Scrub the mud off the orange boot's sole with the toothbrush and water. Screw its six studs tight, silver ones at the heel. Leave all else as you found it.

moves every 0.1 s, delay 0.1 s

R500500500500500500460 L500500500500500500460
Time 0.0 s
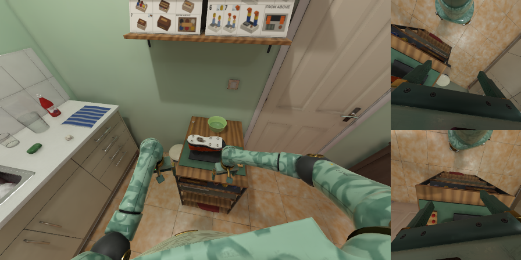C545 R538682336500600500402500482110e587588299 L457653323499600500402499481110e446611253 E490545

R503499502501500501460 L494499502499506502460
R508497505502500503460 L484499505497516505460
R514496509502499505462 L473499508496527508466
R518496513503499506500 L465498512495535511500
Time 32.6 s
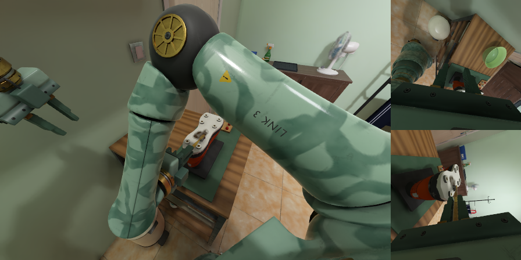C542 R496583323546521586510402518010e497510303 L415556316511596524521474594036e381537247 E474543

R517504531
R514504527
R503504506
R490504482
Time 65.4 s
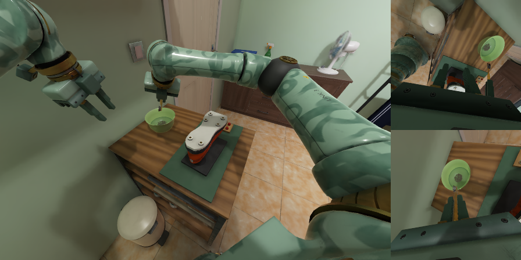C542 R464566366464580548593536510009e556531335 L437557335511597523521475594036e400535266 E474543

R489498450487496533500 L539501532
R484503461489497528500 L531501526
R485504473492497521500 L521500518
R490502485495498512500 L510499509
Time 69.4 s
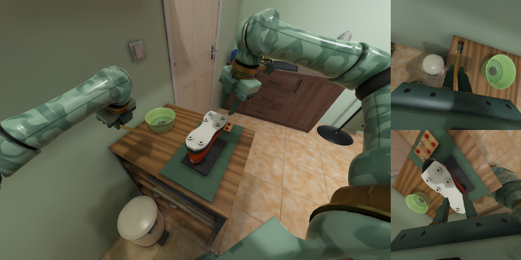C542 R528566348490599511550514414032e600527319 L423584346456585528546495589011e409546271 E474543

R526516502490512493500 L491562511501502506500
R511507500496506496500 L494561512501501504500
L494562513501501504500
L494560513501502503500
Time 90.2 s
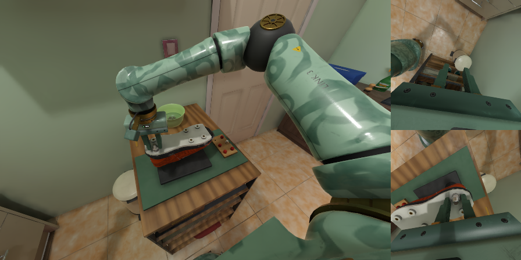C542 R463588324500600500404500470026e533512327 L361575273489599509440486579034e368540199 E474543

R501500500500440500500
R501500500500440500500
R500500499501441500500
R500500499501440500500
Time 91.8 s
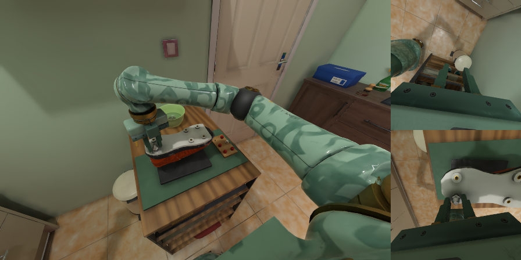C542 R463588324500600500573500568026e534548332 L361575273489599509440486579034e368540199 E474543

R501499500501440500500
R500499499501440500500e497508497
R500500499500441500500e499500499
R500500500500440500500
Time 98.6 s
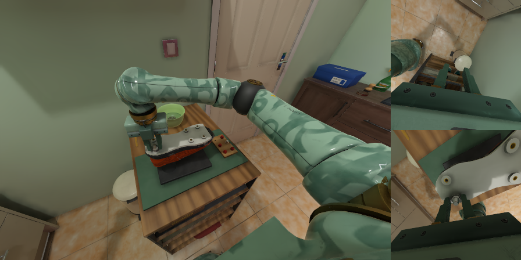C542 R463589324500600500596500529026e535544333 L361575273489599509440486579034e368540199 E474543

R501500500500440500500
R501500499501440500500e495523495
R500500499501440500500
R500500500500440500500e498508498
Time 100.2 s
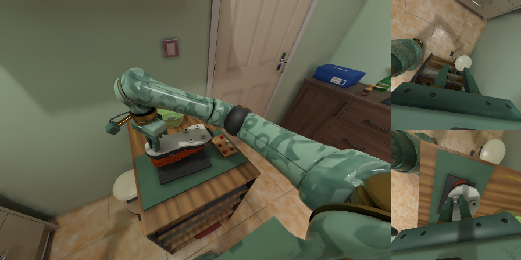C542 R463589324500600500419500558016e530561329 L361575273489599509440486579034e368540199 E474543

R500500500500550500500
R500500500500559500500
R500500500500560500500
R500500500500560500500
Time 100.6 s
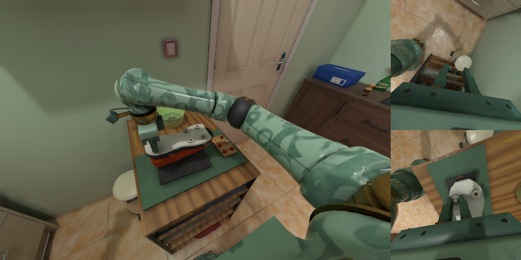C542 R463589324500600500485500599016e533553332 L361575273489599509440486579034e367540199 E474543

R500500500500560500500
R500500500500559500500e503482503
R500500500500560500500
R500500500500561500500
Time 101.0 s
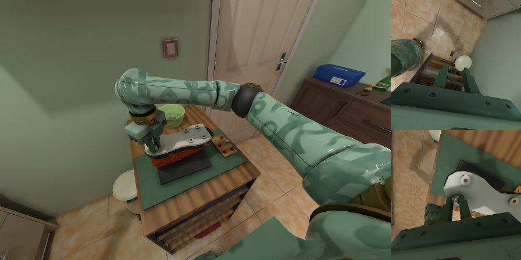C542 R463589324500600500568500573016e535544333 L361575273489599509440486579034e368540199 E474543

R500500500499560500500
R500500500499559500500
R500500500500560500500
R500500500500559500500
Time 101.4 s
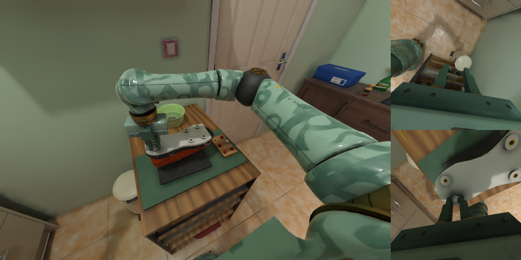C542 R463589324500600500600500493016e535535333 L361575273489599509440486579034e367540199 E474543

R500500500500560500500
R500500500500560500500
R500500500499560500500
R500500500499559500500
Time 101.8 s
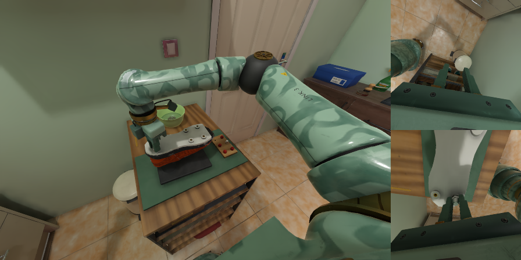C542 R463589324500600500557500418016e535526332 L361575273489599509440486579034e368540199 E474543

R500500499500560500500
R500500499500560500500
R500500499499559500500
R500500499500559500500
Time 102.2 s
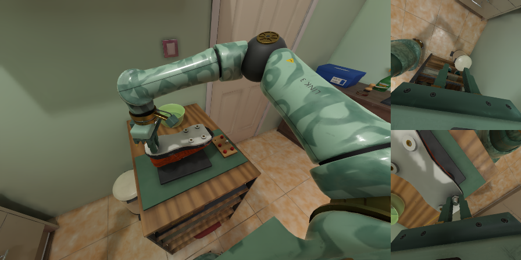C542 R463589324500600500472500404016e534517329 L361575273489599509440486579034e368540199 E474543

R500500499500560500500
R500500499499559500500
R500500499499560500500
R500500499500560500500e495486492
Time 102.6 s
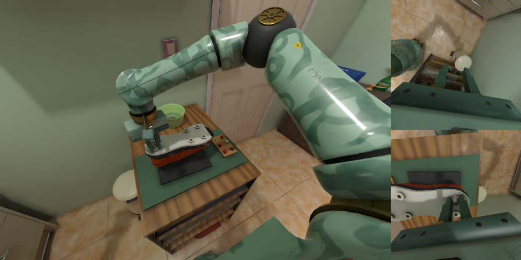C542 R463589324500600500407500462016e531508325 L361575273489599509440486579034e368540199 E474543

R500500499500559500500e498495497
R500500499500559500500
R500500499500560500500
R499500499500560501500
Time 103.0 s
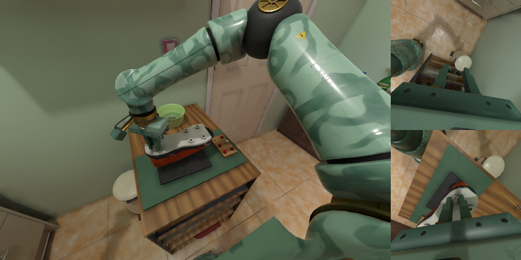C542 R463590324501600500408500538016e530505323 L361575273489599509440486579034e367540199 E474543

R499500499500556501500
R500500500500536500500
hold
R501499500500503500500
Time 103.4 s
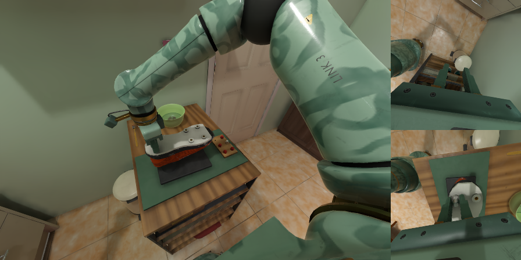C542 R463590324500600500448500586018e526499318 L361575273489599509440486579034e368540199 E474543

hold
hold
R501499500500500500510
R501499500500500500508
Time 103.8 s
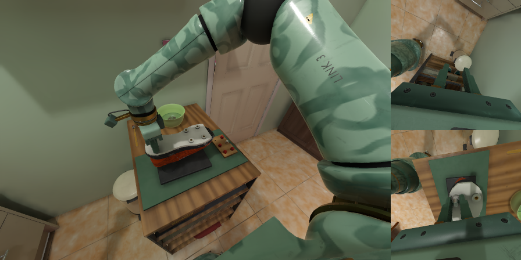C542 R463590324500600500449500586020e526498317 L361575273489599509440486579034e368540199 E474543

hold
hold
hold
hold
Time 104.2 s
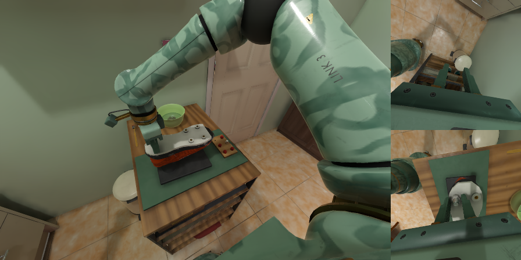C542 R463589324500600500449500586026e526498317 L361575273489599509440486579034e368540199 E474543

R503486501500479500510
R510473505500458500500
R527477514500450500500e542511520
R543489524500450500500e555523526
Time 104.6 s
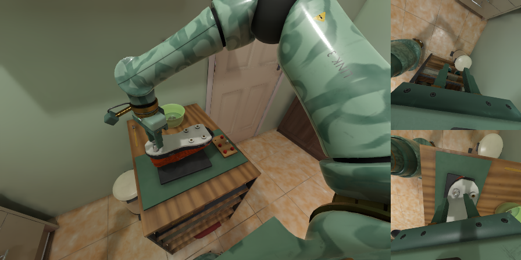C542 R469582327500600500414500552036e537500323 L361575273489599509440486579034e368540199 E474543

R552497530500450500500
R555499531500449500500
R555499530500449499500
R555499530501449499500
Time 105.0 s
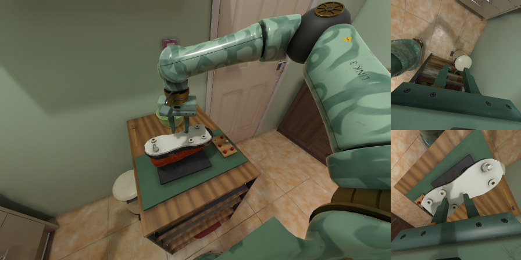C542 R488581339499600500401499488036e556509329 L361575273489599509440486579034e368540199 E474543

R555500530501450499500
R556501530500449499500
R554504530500450499500
R553510530501449499500
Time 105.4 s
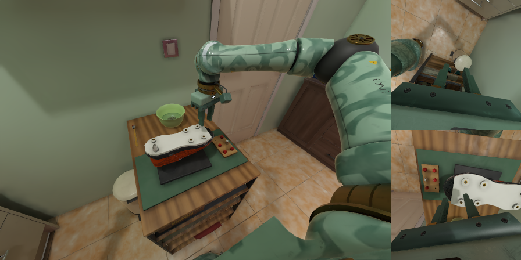C542 R514581354500600500443500418036e582523328 L361575273489599509440486579034e368540199 E474543

R548522527501450500500
R544534525501449499500
R538544521501449499500
R530550517501450499500
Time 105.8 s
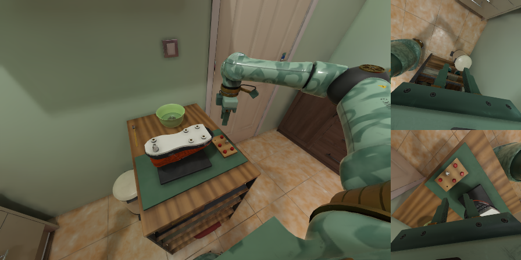C542 R532594365500600500515500401036e593536325 L361575273489599509440486579034e367540199 E474543

R522554512501449500500e507525496
R515554508501451500500e501522499
R508546505501460500500
R503535502501471500500
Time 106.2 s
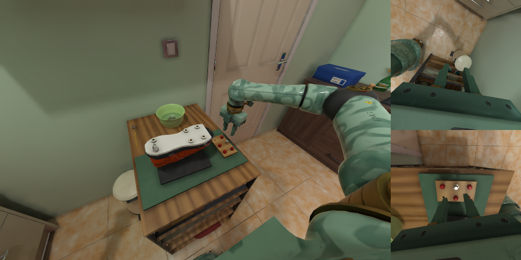C542 R540616369500600500575500434036e594546324 L361575273489599509440486579034e367540199 E474543

R500518500501485500500
R499506499501495500500
R499500499500499500500
hold
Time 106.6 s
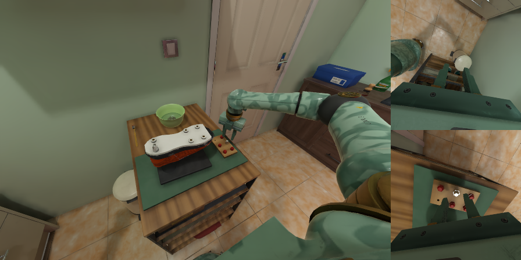C542 R540621369500600500583500445036e594548324 L361575273489599509440486579034e368540199 E474543

hold
hold
R501512499
R501523499500501500500
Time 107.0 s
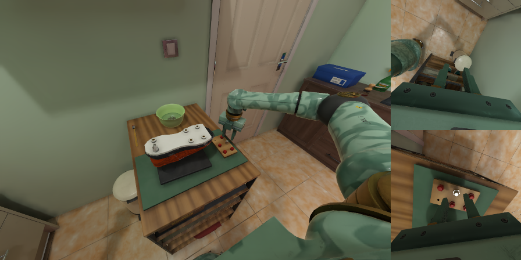C542 R540621369500600500583500445036e594548324 L361575273489599509440486579034e368540199 E474543

R501525500
R501520500
R500511499
hold
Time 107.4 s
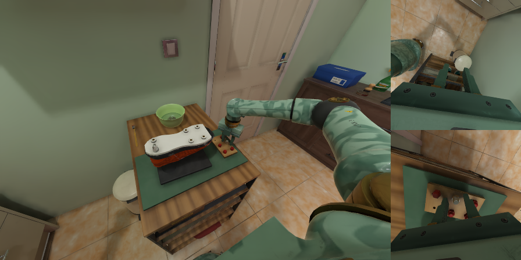C542 R540631369500600499583499444036e592552324 L361575273489599509440486579034e368540199 E474543

hold
R500499500501501500464
hold
R500500499500500500500
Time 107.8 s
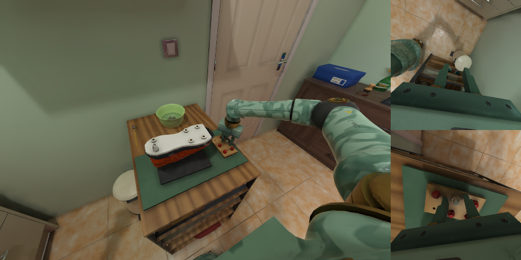C542 R540632369500600500582500443016e592552324 L361575273489599509440486579034e368540199 E474543

hold
hold
hold
R501488500
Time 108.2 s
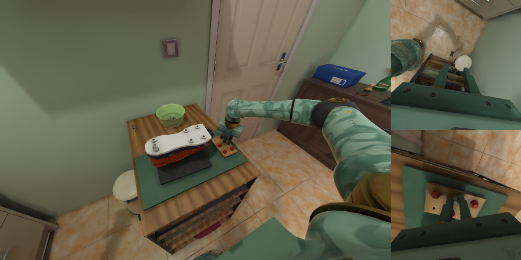C542 R540632369500600500582500443016e592552324 L361575273489599509440486579034e368540199 E474543

R501475500500498500500
R500462499500489500500
R500453499500478500500
R500445500500473500500
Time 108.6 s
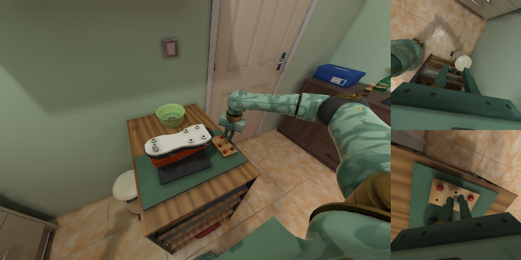C542 R540617369500600501591500458016e595547323 L361575273489599509440486579034e368540199 E474543

R499441499499471500500
R493439496499465500500e498478502
R485441493500457499500e494478504
R470452488500454499500
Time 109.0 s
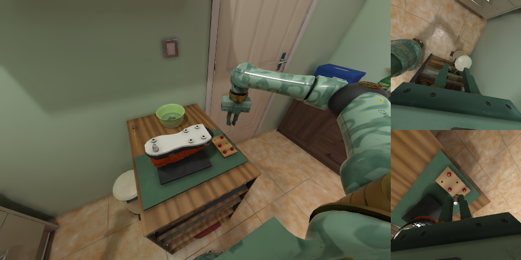C542 R537591368500600501600500509016e595539324 L361575273489599509440486579034e367540199 E474543

R457466483500454499500
R448479480500454500500
R444487477500453500500
R443492476500454500500
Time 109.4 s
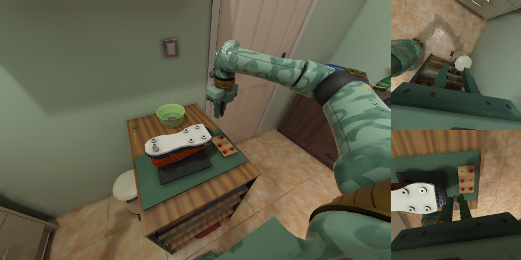C542 R516581359501600500571499571016e582535330 L361575273489599509440486579034e368540199 E474543

R442493476500454500500
R442493477500454500500
R443494477500455501500
R444497477500455501500
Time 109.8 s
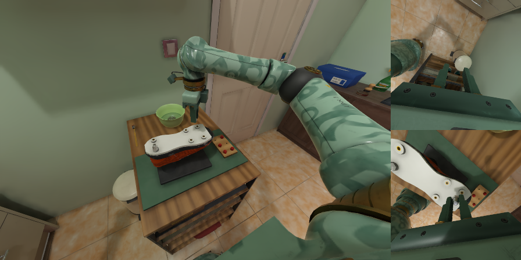C542 R491578349501600500509500600016e561537335 L361575273489599509440486579034e368540199 E474543

R444501477500455500500
R444506477500455500500
R447508479500457501500
R458507483500464501500
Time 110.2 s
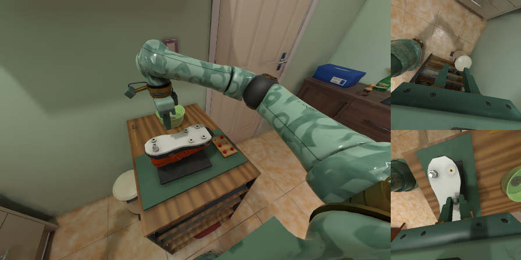C542 R467580339501600500445501583016e537543334 L361575273489599509440486579034e368540199 E474543

R472506488501474501500e469516491
R486504494501486501500e483514494
hold
R500499501
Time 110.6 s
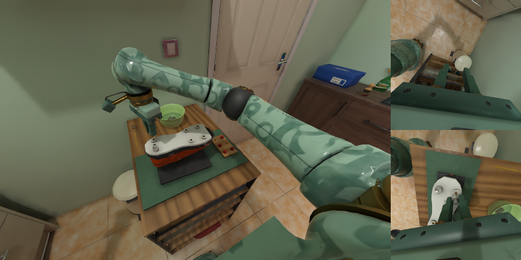C542 R459582336500600500426500567016e528548331 L361575273489599509440486579034e368540199 E474543

hold
hold
hold
R500507499
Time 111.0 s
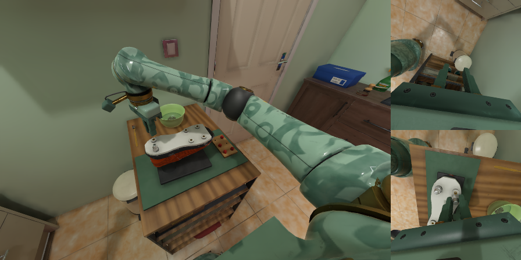C542 R459582336500600500426500568016e528548331 L361575273489599509440486579034e368540199 E474543

R500514499
R500514499
R500509500
R501507499
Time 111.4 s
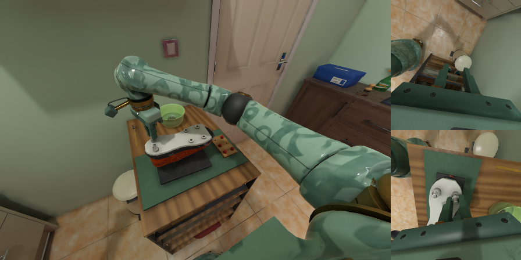C542 R459587336500600500426500568016e528552330 L361575273489599509440486579034e368540199 E474543

R501506499
hold
R500501500500504499500e498504498
R500500500500525500500
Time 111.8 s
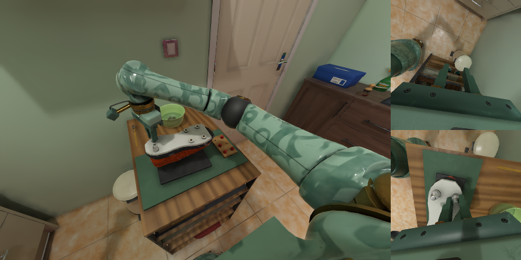C542 R459588335500600500427500568016e528554330 L361575273489599509440486579034e368540199 E474543

R500500500500547500500
R501500500500558500500
R501500500500560500500
R500500500500560500500
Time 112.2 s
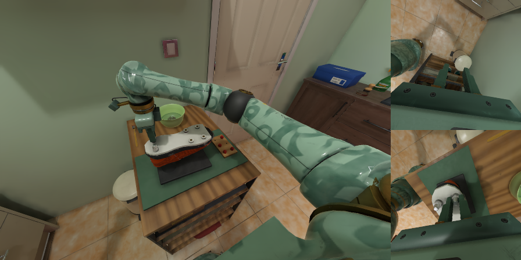C542 R459588335500600500498500600016e530548331 L361575273489599509440486579034e368540199 E474543

R500500500500560500500
R500500501499559500500
R500500501499560500500
R500500501500560500500
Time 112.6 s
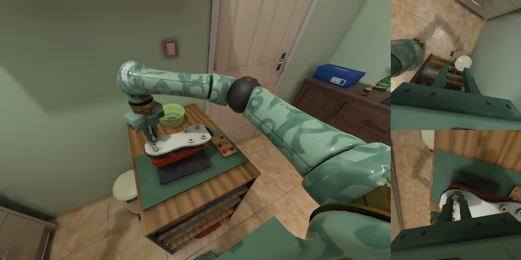C542 R459589336500600500576500564016e531540332 L361575273489599509440486579034e367540199 E474543

R500500501500561500500
R500500501500560500500
R500500501500559500500
R500500501500560500500
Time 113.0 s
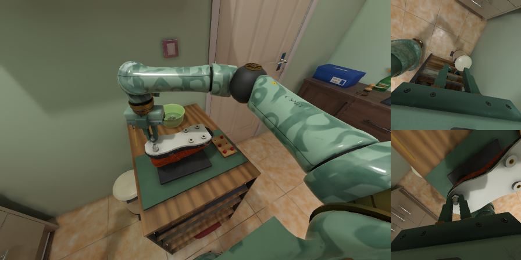C542 R458589336500600500600500491016e531534332 L361575273489599509440486579034e368540199 E474543

R501500501500559500500
R501500501500560500500
R501500500500561500500
R500500500500560500500
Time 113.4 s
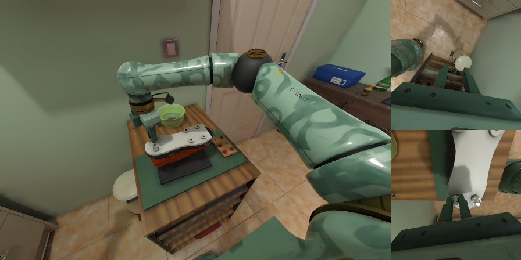C542 R459589336500600500556500417016e531526331 L361575273489599509440486579034e368540199 E474543

R500500500499560500500e494478493
R501500500499560500500
R501500500500561500500
R501499500500559500500
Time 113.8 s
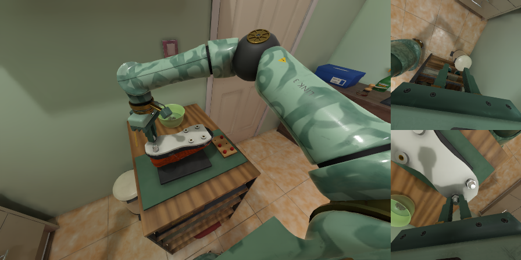C542 R459589336500600500469500405016e529518328 L361575273489599509440486579034e368540199 E474543

R501498500499560500500e494488494
R500498500499559500500e497495497
R500497500500560500500e500498499
R500496500500561500500e500499500
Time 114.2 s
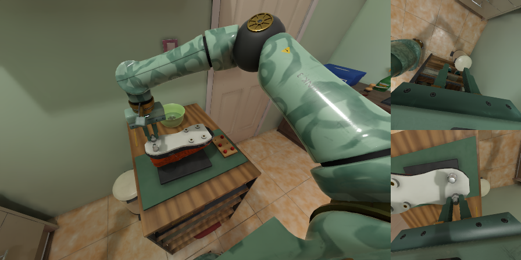C542 R459588335500600500403500475016e528512325 L361575273489599509440486579034e368540199 E474543

R500496500500560500500e500500500
R500495500500560500500e500496498
R500495500500556500500
R500495500500535500500
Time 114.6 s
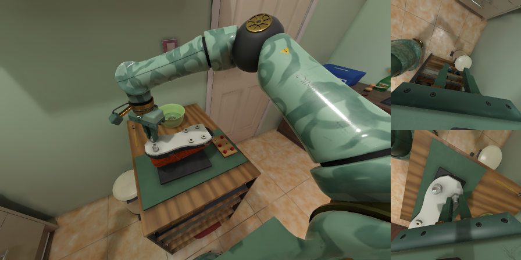C542 R459589335501600500419501558016e527511325 L361575273489599509440486579034e368540199 E474543

hold
hold
hold
R500496500500500501510
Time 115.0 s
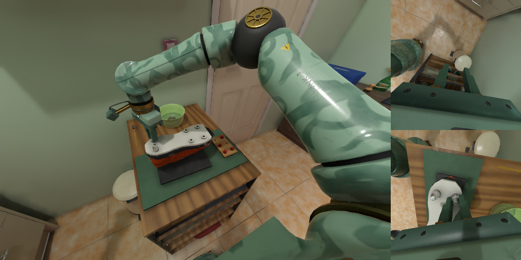C542 R459589335501600500426501567016e527510324 L361575273489599509440486579034e368540199 E474543

R500497500
hold
R500501499500495500500
R500501499500475500500
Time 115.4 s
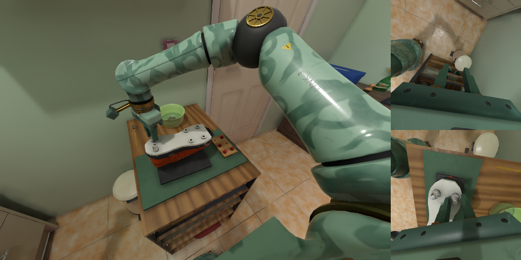C542 R459588336500600500425500566026e527510324 L361575273489599509440486579034e368540199 E474543

R501500499501453500500
R501500500501442500500
R501500500500439500500
R501500500500440500500
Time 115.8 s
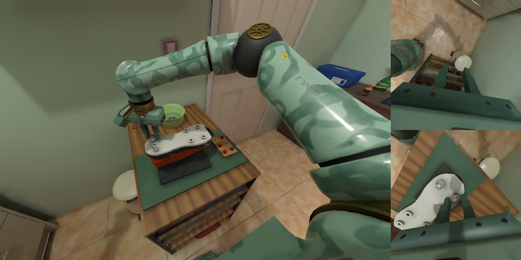C542 R459588336500600500400500493026e530518328 L361575273489599509440486579034e368540199 E474543

R500500499501440500500
R500500499501440500500
R501500499501441500500
R501500500500440500500
